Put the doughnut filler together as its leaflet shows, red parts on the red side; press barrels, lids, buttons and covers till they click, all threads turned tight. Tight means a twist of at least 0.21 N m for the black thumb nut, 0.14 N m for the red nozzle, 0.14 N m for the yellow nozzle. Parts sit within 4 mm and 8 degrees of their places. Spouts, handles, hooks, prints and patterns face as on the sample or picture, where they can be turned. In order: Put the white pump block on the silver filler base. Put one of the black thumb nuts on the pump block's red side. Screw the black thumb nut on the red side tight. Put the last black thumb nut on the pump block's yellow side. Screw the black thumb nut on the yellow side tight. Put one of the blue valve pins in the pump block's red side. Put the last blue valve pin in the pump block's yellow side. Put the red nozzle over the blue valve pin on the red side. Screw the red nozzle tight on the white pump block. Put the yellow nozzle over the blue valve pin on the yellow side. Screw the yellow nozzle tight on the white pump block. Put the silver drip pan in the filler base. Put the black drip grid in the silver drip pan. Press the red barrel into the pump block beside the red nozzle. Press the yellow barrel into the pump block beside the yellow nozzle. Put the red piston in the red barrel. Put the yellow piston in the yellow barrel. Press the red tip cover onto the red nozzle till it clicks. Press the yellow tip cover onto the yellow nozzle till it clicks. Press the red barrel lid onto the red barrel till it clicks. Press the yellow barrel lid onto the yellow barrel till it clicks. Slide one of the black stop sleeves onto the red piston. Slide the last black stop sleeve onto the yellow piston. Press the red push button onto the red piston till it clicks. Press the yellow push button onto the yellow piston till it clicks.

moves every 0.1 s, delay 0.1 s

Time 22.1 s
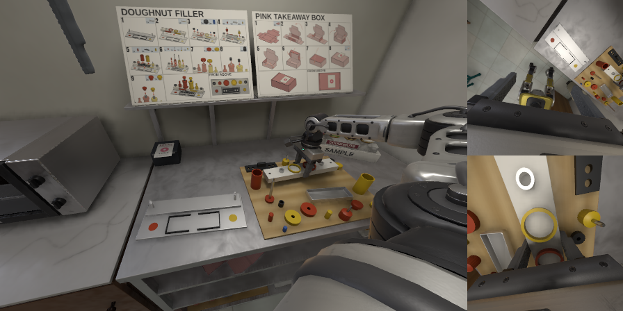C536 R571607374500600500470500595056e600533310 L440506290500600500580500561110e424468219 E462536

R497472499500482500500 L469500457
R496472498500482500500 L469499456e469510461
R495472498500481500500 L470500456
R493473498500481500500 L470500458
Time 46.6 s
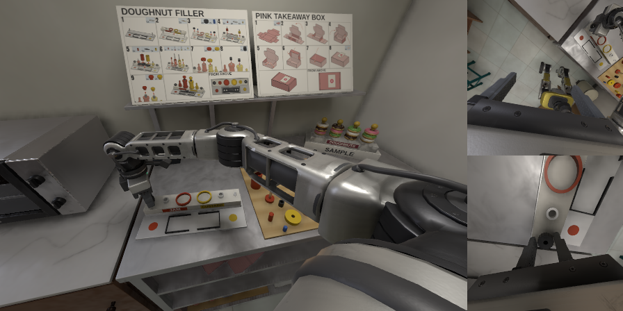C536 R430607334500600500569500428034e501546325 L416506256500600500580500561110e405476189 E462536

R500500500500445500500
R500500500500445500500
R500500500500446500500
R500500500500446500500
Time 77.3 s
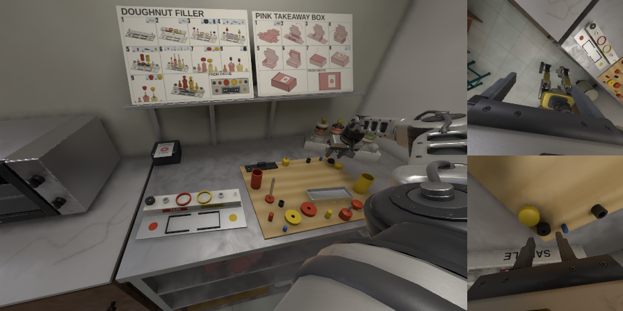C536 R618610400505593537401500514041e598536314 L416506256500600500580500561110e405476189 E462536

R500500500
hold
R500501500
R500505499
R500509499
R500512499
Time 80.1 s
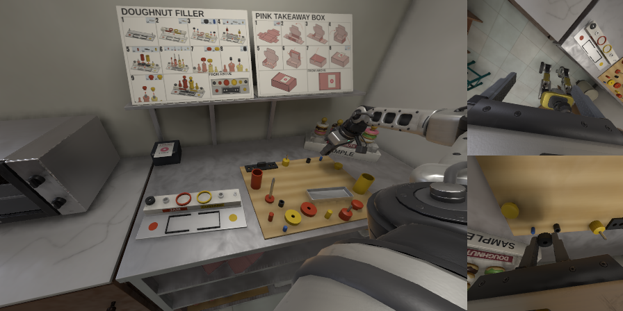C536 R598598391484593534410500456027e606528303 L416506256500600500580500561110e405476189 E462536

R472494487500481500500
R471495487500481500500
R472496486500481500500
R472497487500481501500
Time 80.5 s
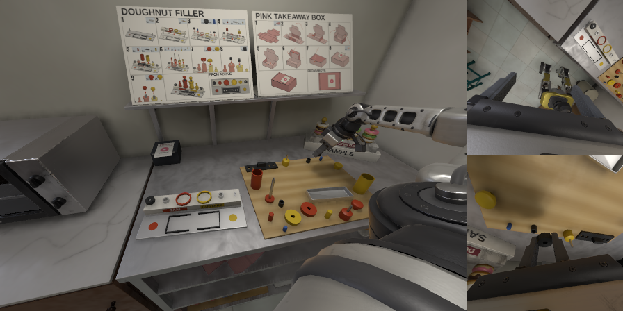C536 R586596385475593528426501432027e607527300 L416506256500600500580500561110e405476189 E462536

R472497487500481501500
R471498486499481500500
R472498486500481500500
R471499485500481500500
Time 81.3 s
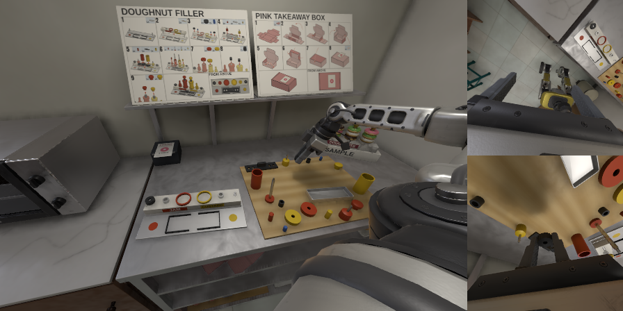C536 R560594372464593509475500403027e606527302 L416506256500600500580500561110e405476189 E462536

R468499484500481501500
R468499483500481501500
R468499484500481500500
R470499484500481500500
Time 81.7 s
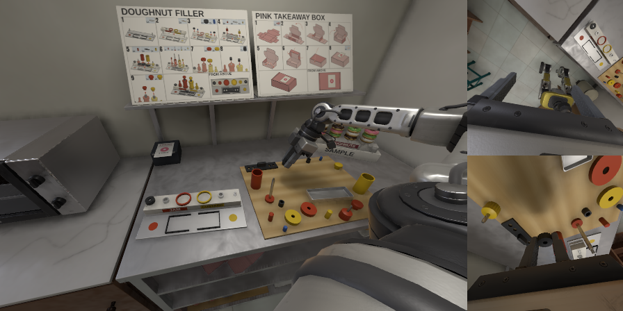C536 R546594365463593499504500400027e604529306 L416506256500600500580500561110e405476189 E462536

R471499485500481500500
R472499485499481500500
R472499485499482500500
R472500485500482500500
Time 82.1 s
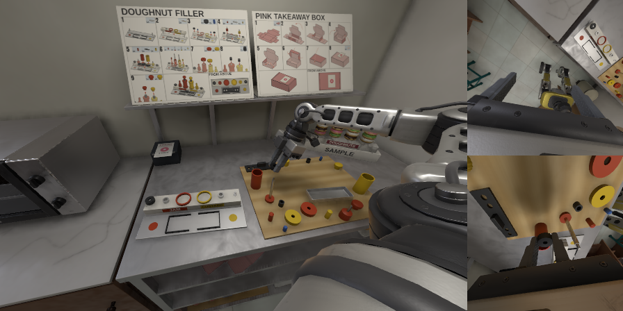C536 R533593358465593487532499405027e600532311 L416506256500600500580500561110e405476189 E462536

R472500485500481500500
R472500486500481500500
R473501486500481500500
R473501485500481501500
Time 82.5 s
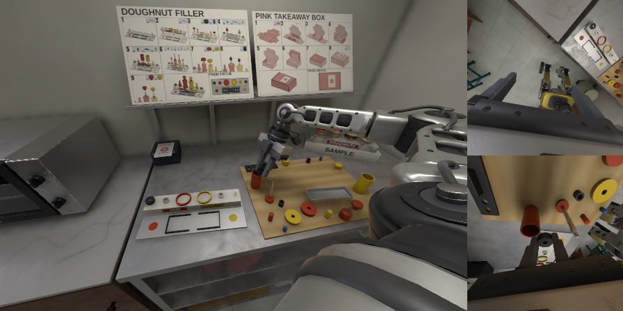C536 R521594352470593478558500419027e593536318 L416506256500600500580500561110e405476189 E462536

R473502485500481501500e480506517
R473503486500482500500
R473503486500482500500
R474506486500481500500
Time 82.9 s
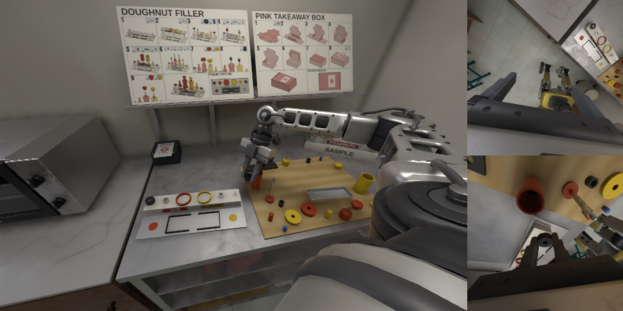C536 R509595346477593470579500439027e584540326 L416506256500600500580500561110e405476189 E462536

R475508487500482500500
R481510490500485500500
R489512494500489500500
R495511497500494500500
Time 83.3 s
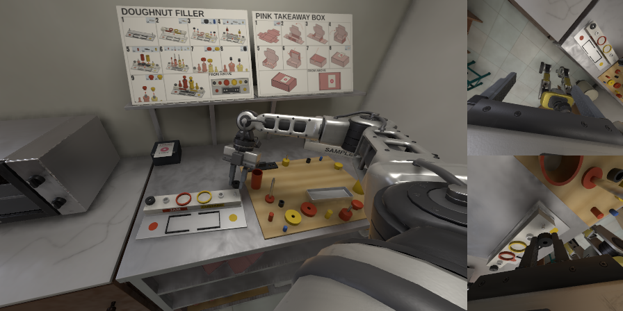C536 R501599341485593466591500458027e575543330 L416506256500600500580500561110e405476189 E462536

R499509499
R500507500
R500505500
R500503500
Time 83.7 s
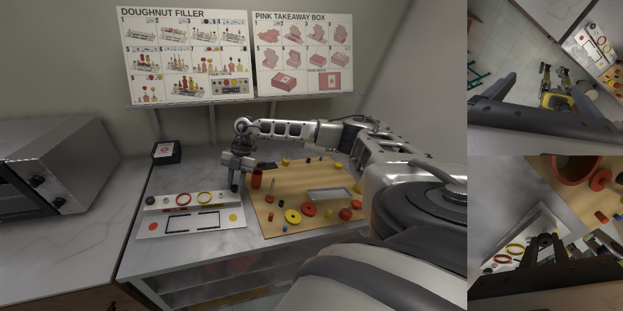C536 R500602341485593466592500460027e574544331 L416506256500600500580500561110e405476189 E462536

hold
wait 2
R501501500
R501502500
R501505500
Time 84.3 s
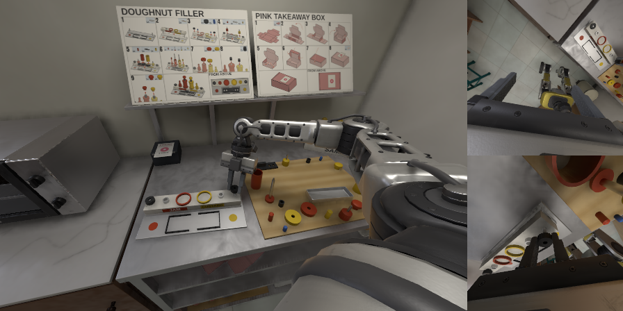C536 R500603341485593466592500460027e574545330 L416506256500600500580500561110e405476189 E462536

R500507500
R500507500
R500506500
R500504500
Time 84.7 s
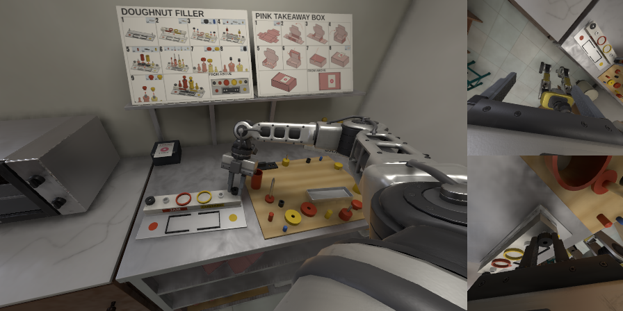C536 R501606341485593466592500460027e574546330 L416506256500600500580500561110e405476189 E462536

hold
hold
R500501500500500500510
R500501500500500500507
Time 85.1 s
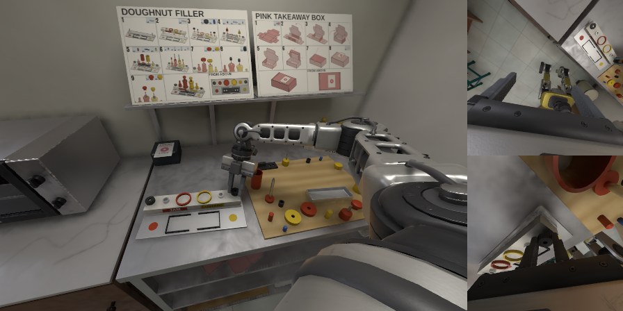C536 R501606341485593466592500460032e574546330 L416506256500600500580500561110e405476189 E462536

hold
hold
R500500500
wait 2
R500500500504500499500
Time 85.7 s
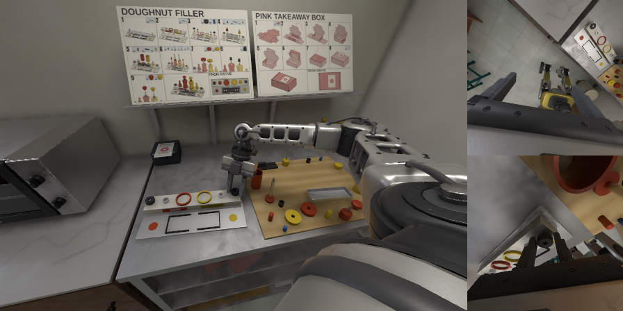C536 R501606341485593466592500460034e574546330 L416506256500600500580500561110e405476189 E462536

R500500501508500497500
R500500501511500495500
R501501501514500494500
R501501501515500493500
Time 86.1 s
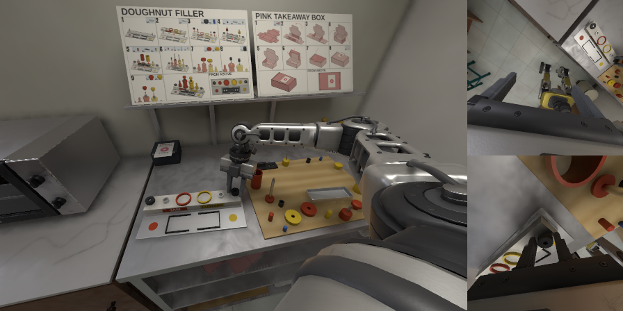C536 R501607341492598481592500460034e574545330 L416506256500600500580500561110e405476189 E462536

R501500501515500493500
R500499501512500495500
R499499501508497497500
R500500501504484499500e497495502
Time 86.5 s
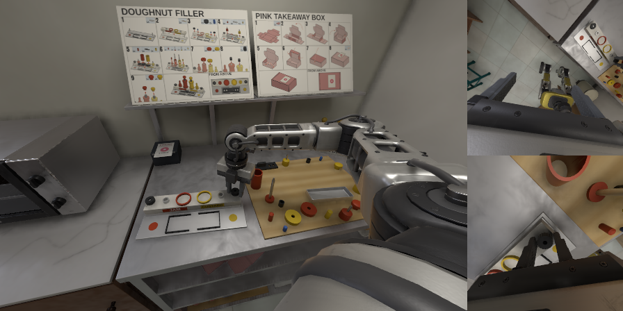C536 R501606342500600499592500462034e572545331 L416506256500600500580500561110e405476189 E462536

R500500500501470500500
R501500500500462500500
R500500500500458500500
R500500500500457500500
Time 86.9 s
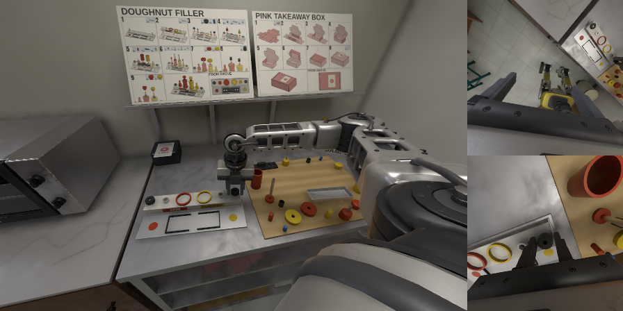C536 R501606342500600500599500514034e572543332 L416506256500600500580500561110e405476189 E462536

R500500500500457500500
R500500500500457500500
R500500500500458500500
R500500500500467500500
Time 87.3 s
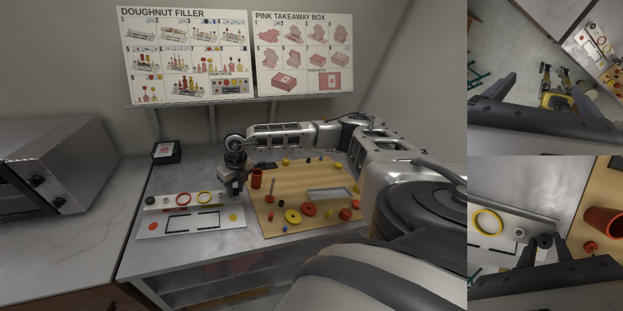C536 R501606342500600500571500571034e572543332 L416506256500600500580500561110e405476189 E462536

R500500500500477500500
R500500500500488500500
hold
hold
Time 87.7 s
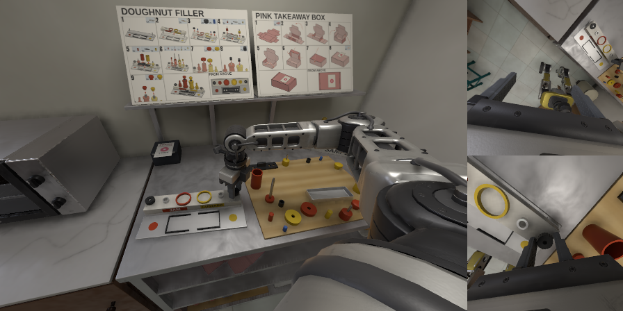C536 R501606342500600500554500584034e572543332 L416506256500600500580500561110e405476189 E462536

R500500500500500500466
hold
hold
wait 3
R500500500500519500500
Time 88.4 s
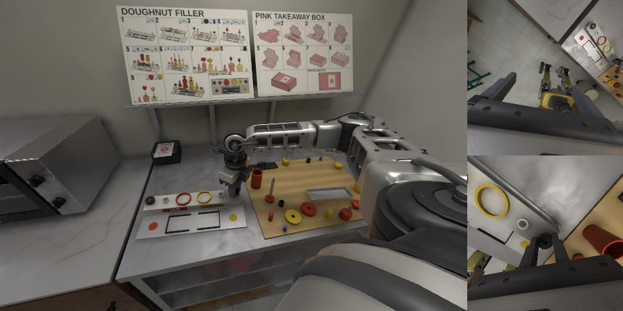C536 R501606342500600500553500584027e572543332 L416506256500600500580500561110e405476189 E462536

R500500500500539500500
R500500500500549500500e500500500
R500500500500552500500
R500500500500554500500
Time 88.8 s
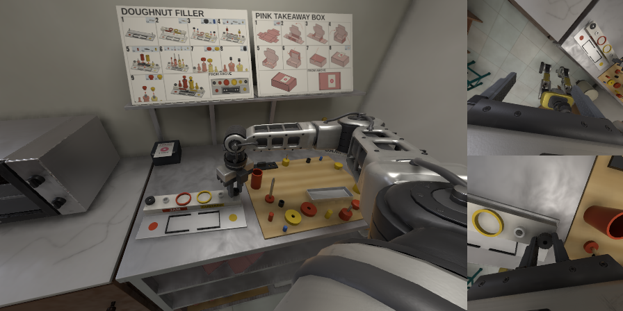C536 R501606342500600500591500542027e572543332 L416506256500600500580500561110e405476189 E462536

R500500500500554500500
R500500500500554500500
R500500500500554500500e501499500
R500500500500554500500
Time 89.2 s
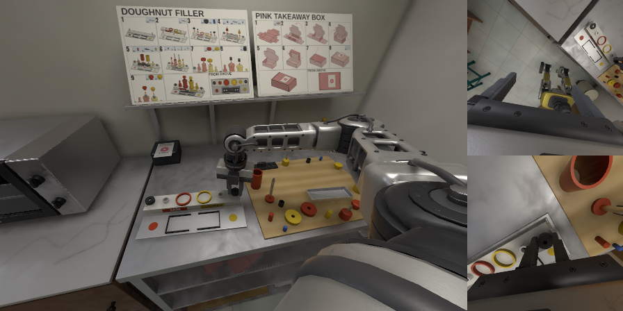C536 R501606342500600500593500462027e572544331 L416506256500600500580500561110e405476189 E462536

R500500500500554500500
R500500500500554500500
R500500500500554500500
R500500500500554500500
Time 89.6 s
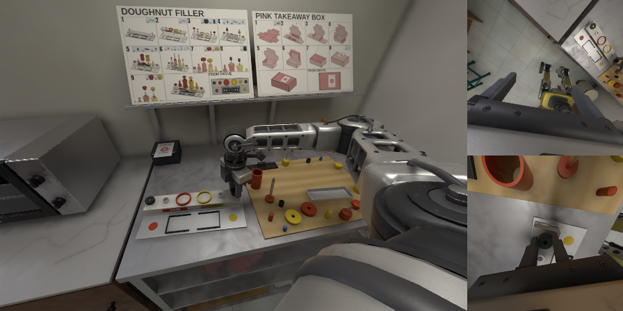C536 R501607342500600500536500407027e572545331 L416506256500600500580500561110e405476189 E462536

R500500500500553500500
R500500500500553500500e501499500
R500500500500554500500
R500500500500554500500
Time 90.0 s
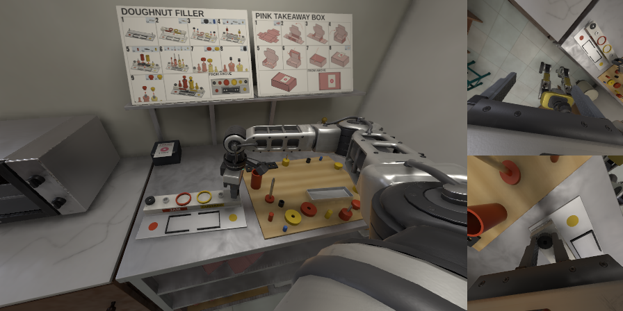C536 R501607342500600500458500409027e572545331 L416506256500600500580500561110e405476189 E462536

R500500501500554500500
R500500501500554500500
R500500501500554500500
R500500500500554500500
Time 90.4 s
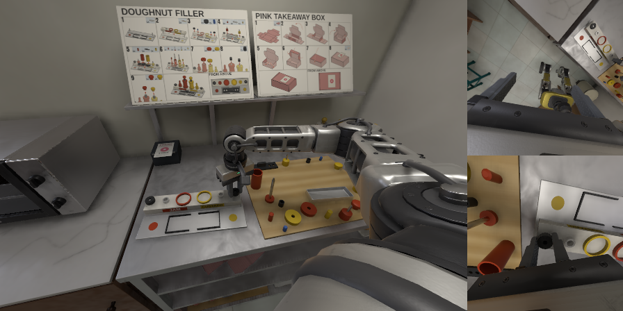C536 R501607342500600500405500469027e572547331 L416506256500600500580500561110e405476189 E462536

R500500500500554500500e501499500
R500500501500554501500
R500500501500554500500
R500500501500554500500
